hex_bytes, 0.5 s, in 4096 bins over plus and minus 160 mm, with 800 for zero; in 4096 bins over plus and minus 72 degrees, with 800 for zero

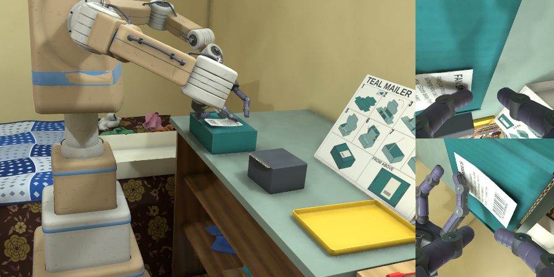R 33 389 1345, 21 53 82, -70 67 -25, 20, tips 0 -19 146, 0 18 146. L 134 427 1425, 47 74 -48, 84 -22 49, 24, tips 0 21 146, 0 -20 147. Base. Camera 1336, 2 34 94, 100 -5 0

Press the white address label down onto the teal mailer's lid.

73072A45075972F801D77800800800800800800800800800800800800B66800800800800800800800800800
